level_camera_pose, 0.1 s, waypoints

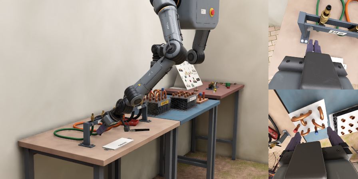R 168 338 2648, 0 100 0, 63 0 77, 94. L -173 516 1823, -62 71 34, 50 2 86, 7. Base. Camera 592, 0 16 99, 100 -1 0
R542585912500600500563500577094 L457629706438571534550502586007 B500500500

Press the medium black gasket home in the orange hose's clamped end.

L464617719437569535551502586000
